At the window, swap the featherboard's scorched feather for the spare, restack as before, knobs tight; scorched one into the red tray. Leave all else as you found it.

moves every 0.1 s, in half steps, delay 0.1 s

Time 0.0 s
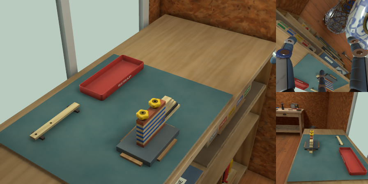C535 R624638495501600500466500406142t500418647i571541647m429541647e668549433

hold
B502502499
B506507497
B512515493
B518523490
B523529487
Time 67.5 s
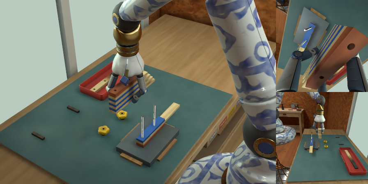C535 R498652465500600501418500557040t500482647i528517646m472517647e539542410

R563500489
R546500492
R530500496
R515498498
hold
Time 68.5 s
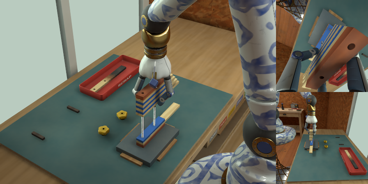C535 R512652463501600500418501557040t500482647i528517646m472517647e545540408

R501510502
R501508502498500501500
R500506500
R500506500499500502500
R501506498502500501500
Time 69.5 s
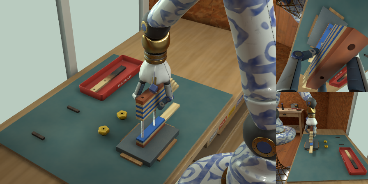C535 R512656463501600501418500558040t500482647i528517646m472518647e543540409

hold
hold
R501508498
R501518498
R500526500501500502500
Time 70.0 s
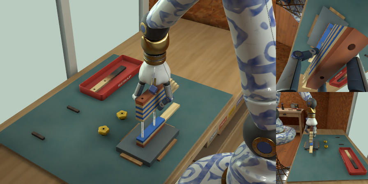C535 R512658463502600501418501558040t500482647i528517646m472517647e542541410

R500534500
R500542500
R500546500
R502544501
R502538501
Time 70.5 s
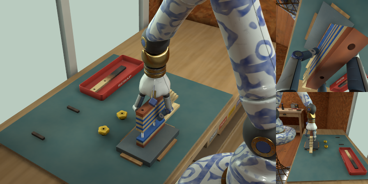C535 R512669463501600502418500558040t500482647i528517646m472518647e536545415

R500526500
R501514498
R501506498
hold
hold
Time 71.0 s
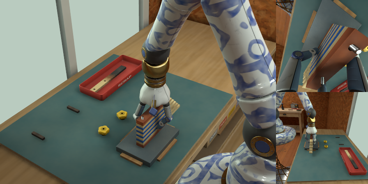C535 R512674463501600502418499558040t500481647i528517646m472518647e534547417

Rt500499500i500499500m500499500
Rt500501500i500500501m501500500
Rt500499500i501500500m499500500
R500498500t500499500i502501500m498501500
R500486500t500498500i503501500m497501500e499496487
R500468500t500497500i503501500m496501500
R500442500t500488500i508503500m492503500
R500422500t500483500i509504500m492503500
R489416501i507503500m495502499
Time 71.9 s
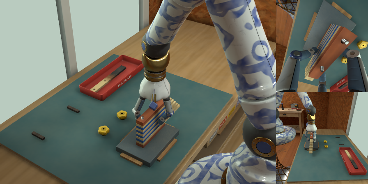C535 R512665463500600502418499558054t500473647i533520646m467520647e539542411

R474424503t500492499i503501500m499500499
R449446504i499499500m502498499
R428468507498498499500i497498500m503498500
R408486510i496498500
R400496509498500499500
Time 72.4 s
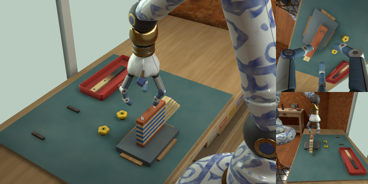C535 R499649464501600502418500557064t500461646i536521647m466520646e537542409

R400504509i498499500
R406512509499500502500
R426532506
R449554504
R474574503
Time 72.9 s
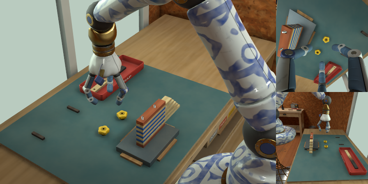C535 R476653465502600501418501557062t500461646i534520647m467520646e524550413

R491586502499500502500
R498572499
R502548501
R502524501
hold
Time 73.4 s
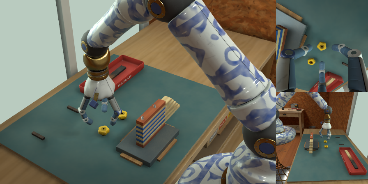C535 R473672466501600500418501557062t500461646i534520647m467520646e515559418

R500500500
hold
R500502500t500502500i498499500m502499500
R500512500t500504500i496498500m504498500
R502526501t500504500
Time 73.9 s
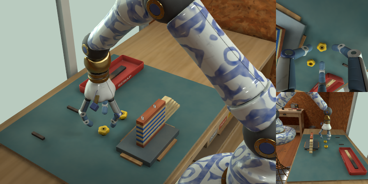C535 R473674466501600500418500557058t500463646i532519647m468519646e514560419

R502536501t500504500i496497500m504497500
R500542500t500504500i496497500m504497500
R502534499t500504500i496497500
R502522501t500504500i496498500m504498500
R500510500t500504500i496498500m504498500
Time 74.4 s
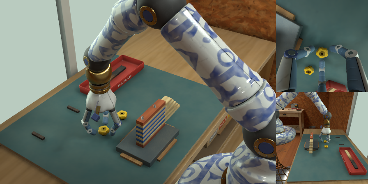C535 R473683466501600500418501557045t500469646i527515646m473515646e511564421

Rt500504500i496498500m504498500
R500500500t500504500i496498500m504498500
Rt500504500i496498500m504498500
Rt500504500i496498500m504498500
Rt500504500i496498500m504498500
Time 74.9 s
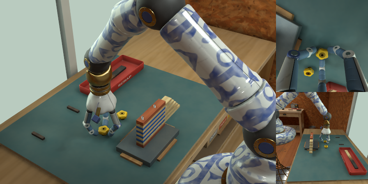C535 R473683466501600500418500557033t500475646i521512647m479512646e511564422

Rt500504500i496498500m504498500
Rt500501500i499499500m501499500
Rt500503499i495497498m505497498
Rt500506497i490494495m509495495
Rt500508496i488493494m512494494
Rm511494495
R500496500500498500500i489495495
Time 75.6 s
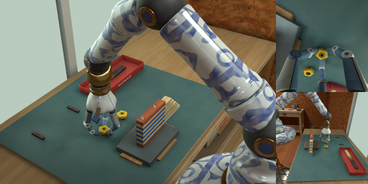C535 R473683466501600500418500557029t500477646i520511646m481511646e511564422

R500482500500494500500
R500462500500490500500
R501436498500480500500
R502414499500470500500
R507402498500466500500e540456476
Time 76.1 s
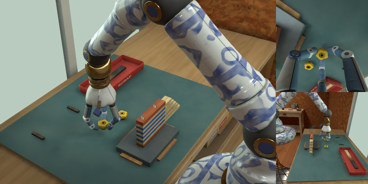C535 R473672466500600500411500546029t500477646i520511646m480511646e517557419

R514404494500466500500
R530416483498466499500
R547434472499466498500
R565458462501466498500
R579480456501466498500
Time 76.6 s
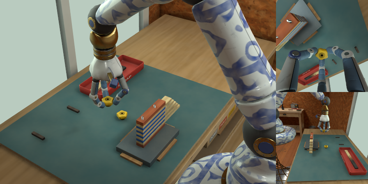C535 R481650461500600501401500515029t500477646i520511646m480511646e533544411

R584496453499466498500
R579504454498468499500
R562506463498466499500
R544506475499468498500
R522504489499482498500
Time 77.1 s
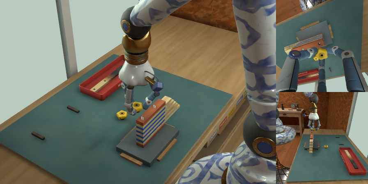C535 R501649450500600500402500483029t500477646i520511646m480511646e548538404

R505500497501494498500
hold
hold
R500504500
R500508500
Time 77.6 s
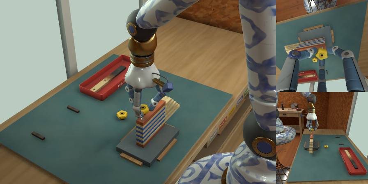C535 R503650449501600501403501477029t500477646i520511646m480511646e549538403

R500510500
R500510500
R500508500
R500506500
R500506500
